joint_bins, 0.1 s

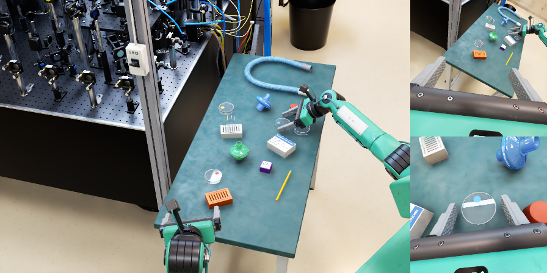R joints 54 31 -17 37 -104 57 -61, 858 -475 15, 68 42 -60, 52 -85 1, 76. L joints 36 39 -5 130 -112 81 13, 558 213 316, 65 -62 -44, -64 -76 13, 110. Torso joints 531. Base. Camera -123 713 1332, 57 -47 -67, -67 -74 -5

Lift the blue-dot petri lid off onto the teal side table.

128 129 127 131 128 129 131 177 128 128 128 128 128 128 128 255 128 128 128 128
